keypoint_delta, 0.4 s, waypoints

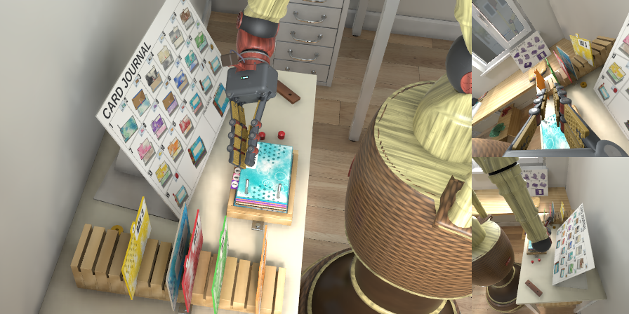R 57 920 767, -9 41 -91, -82 48 29, 13. Camera 1876, 3 77 64, 100 -5 0

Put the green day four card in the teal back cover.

R469511406508536516498510506
